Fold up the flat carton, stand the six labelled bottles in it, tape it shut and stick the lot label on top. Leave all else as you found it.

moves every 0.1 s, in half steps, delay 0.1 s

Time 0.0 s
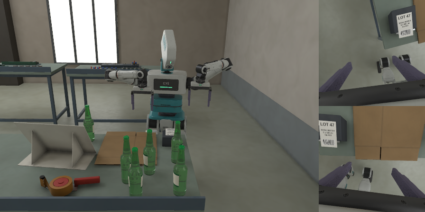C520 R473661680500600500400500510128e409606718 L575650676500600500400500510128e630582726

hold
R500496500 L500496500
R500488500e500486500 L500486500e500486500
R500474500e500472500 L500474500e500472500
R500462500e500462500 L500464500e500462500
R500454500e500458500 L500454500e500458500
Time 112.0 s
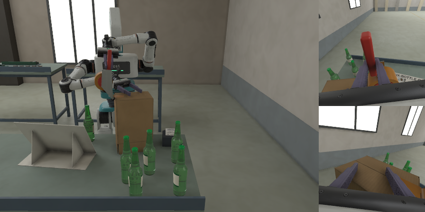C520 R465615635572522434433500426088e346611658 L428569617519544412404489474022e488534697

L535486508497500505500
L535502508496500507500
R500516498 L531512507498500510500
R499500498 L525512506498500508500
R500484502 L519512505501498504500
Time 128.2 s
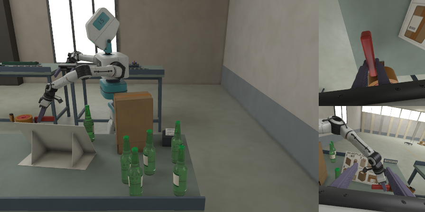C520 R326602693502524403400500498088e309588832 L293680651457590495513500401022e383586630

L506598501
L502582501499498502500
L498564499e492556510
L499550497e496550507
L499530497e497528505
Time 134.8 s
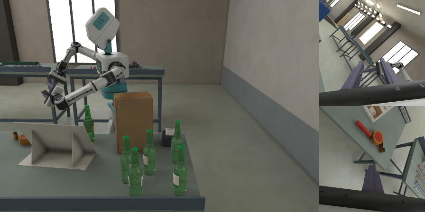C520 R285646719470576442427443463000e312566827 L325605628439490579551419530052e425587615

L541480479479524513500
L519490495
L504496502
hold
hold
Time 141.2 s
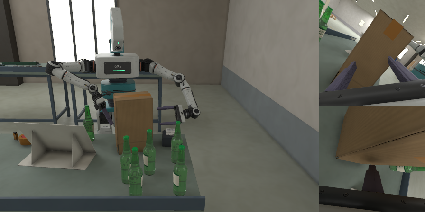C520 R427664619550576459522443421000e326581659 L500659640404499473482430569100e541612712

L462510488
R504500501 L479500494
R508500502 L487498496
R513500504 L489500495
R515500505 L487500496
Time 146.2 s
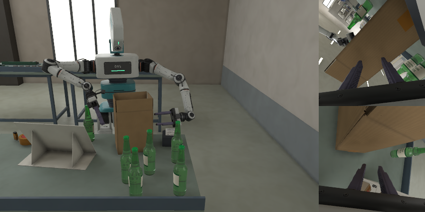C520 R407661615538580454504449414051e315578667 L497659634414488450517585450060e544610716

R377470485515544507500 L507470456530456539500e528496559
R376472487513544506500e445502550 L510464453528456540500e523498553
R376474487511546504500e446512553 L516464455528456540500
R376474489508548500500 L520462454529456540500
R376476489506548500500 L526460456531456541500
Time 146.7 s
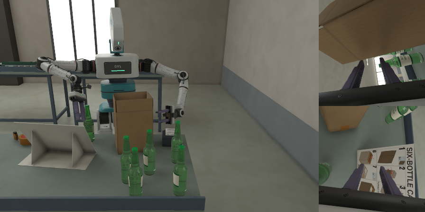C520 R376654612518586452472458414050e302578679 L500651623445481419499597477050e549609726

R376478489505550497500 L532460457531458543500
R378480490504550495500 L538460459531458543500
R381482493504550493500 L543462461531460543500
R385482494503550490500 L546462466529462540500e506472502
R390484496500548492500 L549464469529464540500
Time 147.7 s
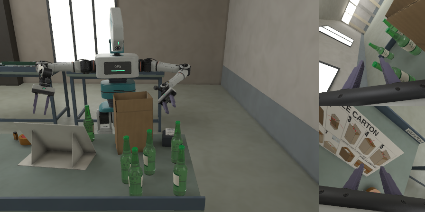C520 R313644610489588455408473470050e286590706 L522630604514525404431572509050e552595730

R386484503499550489500 L514488481537468543500e479444447
R383482506498552487500 L497494482541466544500
R381480507496552486500 L478500483540466546500
R380480509495550488500 L455506482540468546500
R382480510497550489500 L437510481543468545500
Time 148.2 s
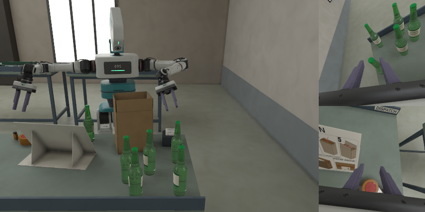C520 R281639612480590461403486517050e284592711 L521628599522564427407536503050e546582715

R382478510497550489500 L421514478541468544500
R382476510497548489500 L417514479538468541500
R381476512497546491500 L438508483532472533500
R390476510496542493500 L464500487522480524500
R414480507497532495500e513472464 L485498493509490513500e472494481
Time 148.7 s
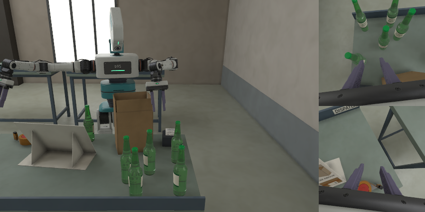C520 R248633616475592469419498559050e285590708 L502630594510591459402503482050e525577692

R441484503499522498500
R469488499
L502500499500500500500
hold
R500500500500500500500
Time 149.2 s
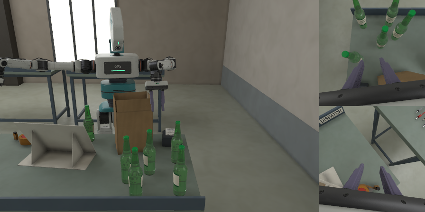C520 R237630616473592472428500570050e287585701 L501630593508592462402500480050e521576689

hold
hold
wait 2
B500500502
B500500509
B500500518
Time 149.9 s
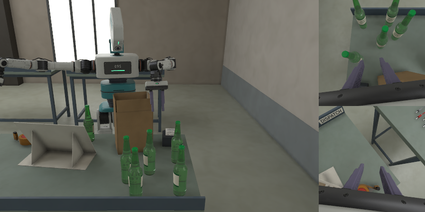C520 R238630616473592472428500569050e288585701 L502630593508592462402500480050e521576689

B500500527
R503498497 L504500501 B500500536
B500500544
B500500551
R501500498 B500500557
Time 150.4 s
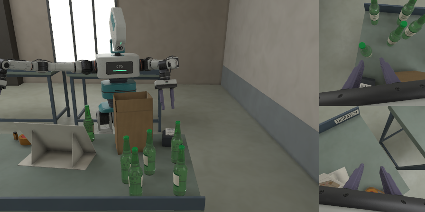C520 R258630593477592468419500559050e297585681 L523630606513592463406500467050e530576707

L502500501 B500500563
B500500568
R503498499 B500500573
B500500576
B500500579
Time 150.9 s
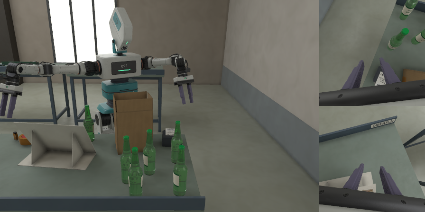C520 R305630557486592464407500536050e321584652 L557630639522592468417500444050e538576739

L499500501 B500500580
B500500580
L501500502 B500500579
B500500578
B500500575
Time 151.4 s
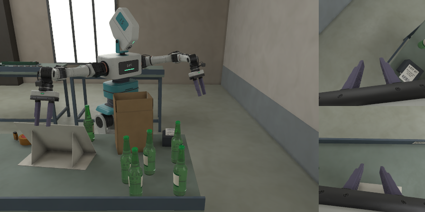C520 R363630534496592461400500510050e349584631 L583630682530592475436500423050e538576769

B500500571
B500500566
R498500501 L499500498 B500500560
B500500554
R497500499500500500500 B500500548
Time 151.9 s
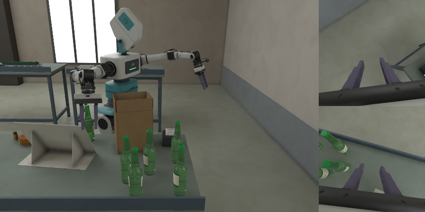C520 R422630527507592462401500483050e383584618 L596630728535592483459499409050e529577801

B500500540
L499500498 B500500532
R498502500 B500500523
B500500514
R496500499 L499498496
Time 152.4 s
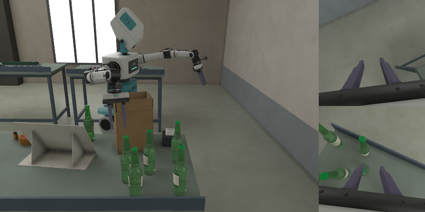C520 R454630531512592463405500469050e402584614 L597630753537592489472500404050e521577816

B507500501
B518500502
B531500504
L506508501 B542500505
B551500505
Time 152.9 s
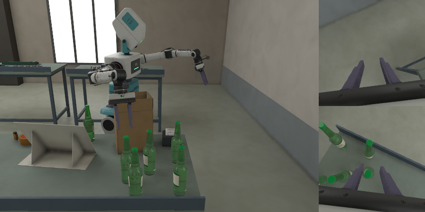C520 R464630529513592463405500467050e411585612 L604629754538592489474500404050e527576815

B558500506
B562501507
B562501507
B560500507
B556500506
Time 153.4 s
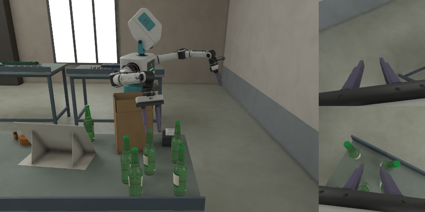C520 R504630521514592463406500465050e452585602 L638630750538592491476500403050e562577808

B549500505
B539500504
B528500503
B516501502
hold
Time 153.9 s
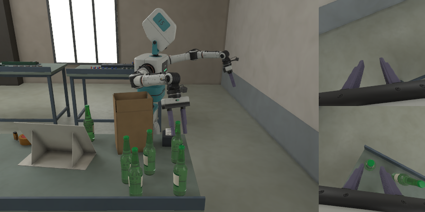C520 R529630517514592464407500464050e472585598 L659630748538592491478500402050e579577805

hold
hold
hold
hold
hold
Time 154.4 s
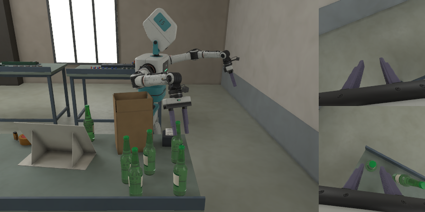C520 R529630517514592464407500463050e473585598 L660630748538592491478500402050e580577806

hold
hold
hold
R499514496
R499530490
R500550482
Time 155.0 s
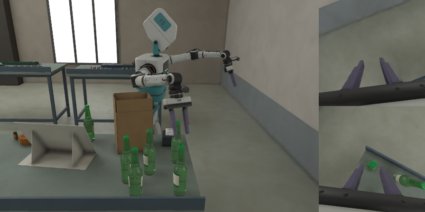C520 R530632516514592464407500463050e474585598 L660630748538592491478500402050e580577806

R501562478
R501556480
R504542485
R503528490
R503516494
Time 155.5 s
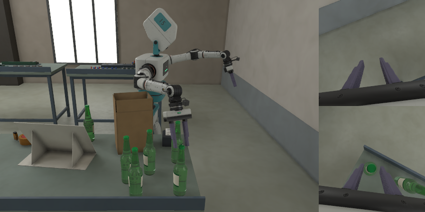C520 R530645512514592464407500463050e477586598 L660630748538592491478500402050e580577806

R502508498
hold
hold
hold
R500500500500500500460
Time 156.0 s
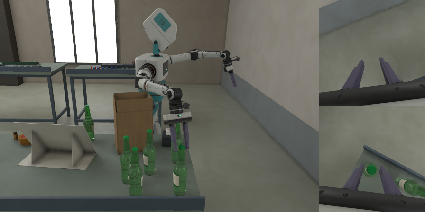C520 R530647511514592464407500463050e478587598 L660630748538592491478500402050e580577806

R500500500500500500460
R500500500500500500460
hold
hold
R500500500500500500468
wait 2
R500490498
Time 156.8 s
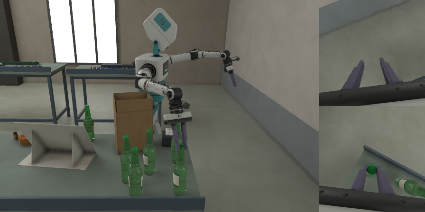C520 R530647511514592464407500463029e478587598 L660630748538592491478500402050e580577806

R500474500
R504446503500498500500
R510418513498492498500
R519406538498482498500
R533416570500470498500
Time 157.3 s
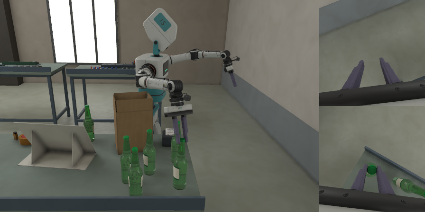C520 R531636513515592465409499459029e479584598 L660630748538592491478500402050e580577805

R545432597499464496500
R548442609499462496500
R549446611500462498500
R549448613500464498500
R549448615500464498500
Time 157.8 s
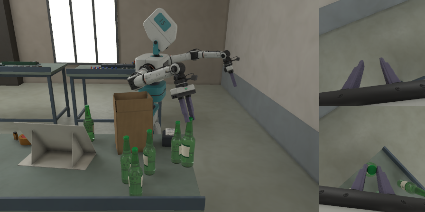C520 R543619539526592471427499432029e469587598 L660630748538592491478500402050e580577806

R545448615502464498500
R545448615502464498500
R545448617500462498500e512478502
R543448617498464500500e514472502
R539446616500464500500
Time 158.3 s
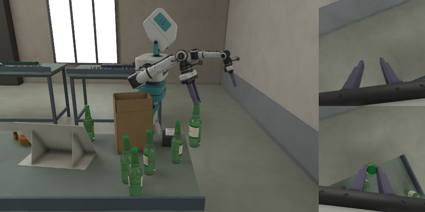C520 R556607570534592482454500411029e470584598 L660630748538592491478500402050e580576805

R537446616500466498500
R537444616500466498500
R535444616500468498500
R533444617500468498500e534456510
R529444615500470498500e536450514
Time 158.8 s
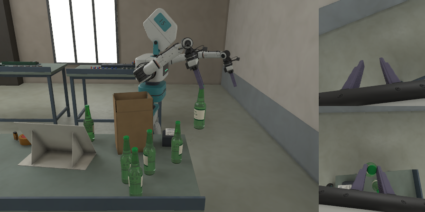C520 R566593601538592494484500401029e478575599 L660630748538592491478500402050e580577805

R527442614500472498500e539450517
R525442614500474498500e543448523
R523440614500478498500e544446527
R519440615500482498500e547444532
R517442613498484498500e545444539
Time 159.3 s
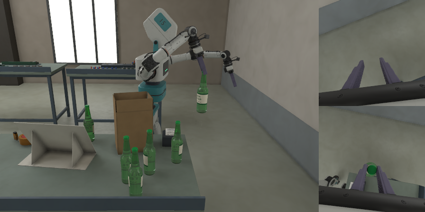C520 R574578632538592504508501400029e490561605 L660630748538592491478500402050e580577806

R517444613498486498500e544444545
R517444613500488498500e545446549
R515446613502492498500e543446555
R513446613500494498500e540446563
R513448615e539446572
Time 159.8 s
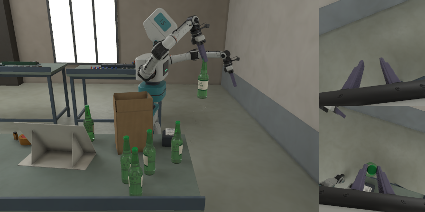C520 R578565664537592508519501402029e503545617 L660630748538592491478500402050e580576806

R515450617e536450578
R517452615e535454584
R517454615500498498500e534458592
R515458601500496498500e525468587
R514466577500494498500e519482570
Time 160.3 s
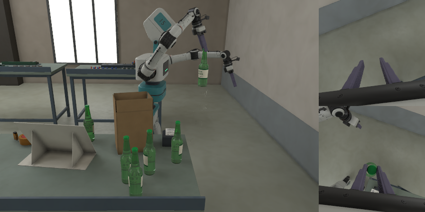C520 R583553696537593508521500402029e515532641 L660630748538592491478500402050e581576806

R510476543e512492543
R504488516e500496516
hold
hold
hold
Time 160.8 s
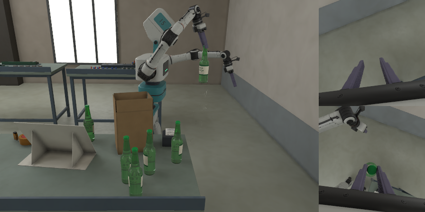C520 R585549704538592509523500403029e518529652 L660630748538592491478500402050e580577806

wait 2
R496494501
hold
R498494502502500498500
hold
R498494498
B499500501
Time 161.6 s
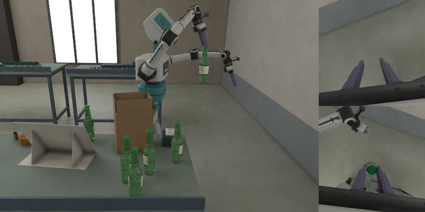C520 R585549704538592510523500403029e518529651 L660630748538592491478500402050e580577806

B495500510
B489500527
R496494504 L496498504 B482499544
R495494509 L497496506 B476499556
L496496504 B474499560
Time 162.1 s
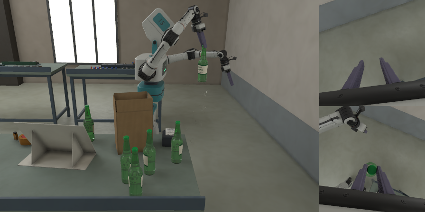C520 R583549715537592513533500405029e521529658 L652630766538592495488500401050e564577819

B477499555
B482499544
L502502496 B488499528
R503496494 L502502496
L503500494 B500500496
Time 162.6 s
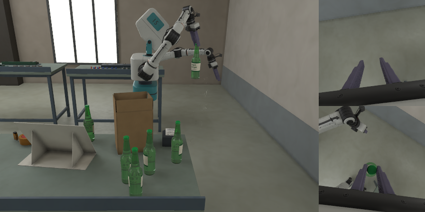C520 R574549734534592519547500412029e523529666 L635630796539592501504499400050e543577831

B502500488
B501500483
R496494500 B500500478
B499500472
R496494498 L498500498 B500500466
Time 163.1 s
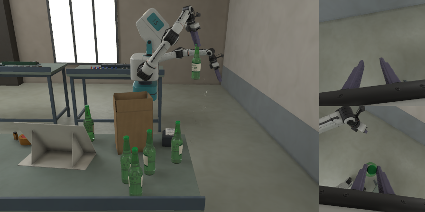C520 R574549727535592517542500409029e518529661 L639630785539592499498500400050e550577825

B500500461
L500500498 B500500456
R498494498 B500500450
B500500445
B500500441
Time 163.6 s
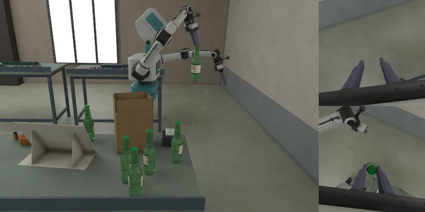C520 R571549711538592511528500404029e507529655 L644630759538592493483500401050e561577812

B500500437
L500498498 B500500433
B500500429
B500500426
B500500423
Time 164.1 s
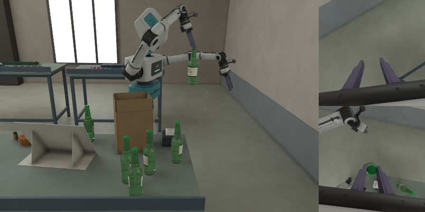C520 R560549682539592501501500400029e479529645 L642630708535592483457500410050e579577778

B500500421
B500500420
B500500418
B500500417
R496496501 B500500416
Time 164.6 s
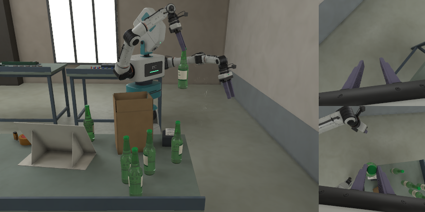C520 R538549656537592488470500405029e450529645 L625630655528592473431500427050e586577741

B500500416
B500500417
B500500418
B500500419
B500500421
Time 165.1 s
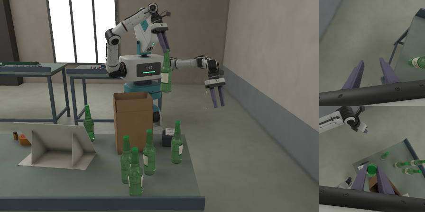C520 R508549637532592477441500419029e421529654 L590630608518592466412500453050e581577702

B500500423
B500500425
R501494503 B500500428
B500500432
B500500436
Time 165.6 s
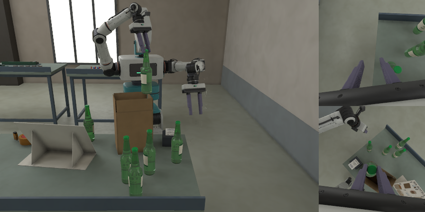C520 R477549628524592469421500439029e400529670 L547630578508592462402500480050e566577671

B500500440
B500500444
L502500502 B500500449
B500500454
R502494502 B500500459
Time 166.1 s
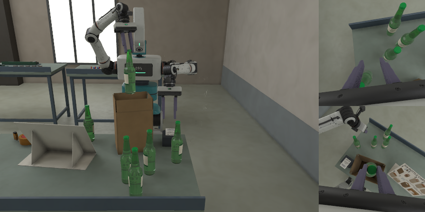C520 R453549628517592465409500458029e387529685 L511630564499592461400500502050e550577652

B500500465
L502498500 B500500471
B500500476
B500500482
R502494502 L502498502 B500500489
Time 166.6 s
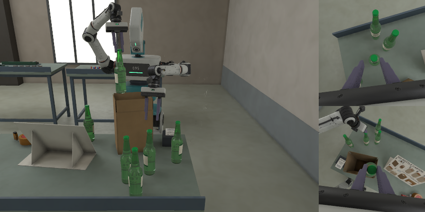C520 R441549630513592463405500468029e382529692 L491630559495592461401500513050e541577644

B500500495
hold
R502496502 L502500500
hold
hold
